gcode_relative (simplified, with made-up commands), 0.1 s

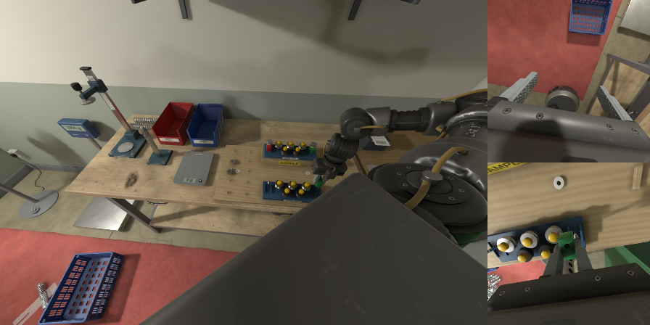R 236 -508 116, 1 0 -100, -59 -80 -1, 23. L 445 757 216, 2 1 -100, 79 -61 1, 110. Base. Head -32 52. Camera 88 -41 702, 54 -33 -78, -54 -84 -1

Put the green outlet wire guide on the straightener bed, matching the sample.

T1 G91 G1 X-1.4 Y-0.7 Z-2.3 A0.0 B0.0 C0.0 S11.9
T2 G91 G1 X-0.6 Y0.3 Z0.2
